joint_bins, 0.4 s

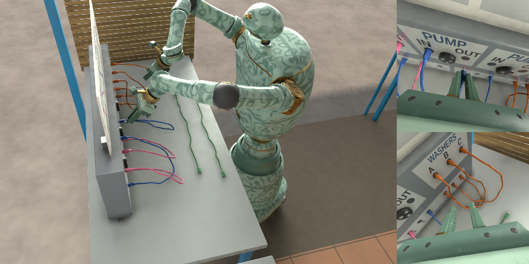R joints 132 16 -119 101 -129 105 -94, 555 -143 234, 48 -42 -77, -66 -75 0, 30. L joints 125 18 -121 85 -120 63 -122, 665 93 205, 64 -1 -77, -1 -100 0, 12. Torso joints 297. Base. Camera 690 1123 1157, -20 -67 -71, -97 26 3

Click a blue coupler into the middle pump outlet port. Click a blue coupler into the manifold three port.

128 128 128 128 128 128 128 69 120 121 131 101 139 123 109 0 128 128 128 128
